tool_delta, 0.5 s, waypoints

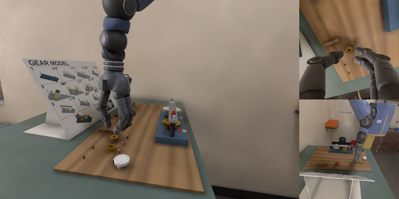R -107 204 457, 0 100 1, 85 0 -53, 31, tips 0 -27 176, 15 26 178, -15 26 178. Base. Camera 272, 1 24 97, 100 -6 0

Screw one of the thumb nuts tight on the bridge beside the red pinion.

R500500536501499500500t500501500i500500500m500500500 B500500500
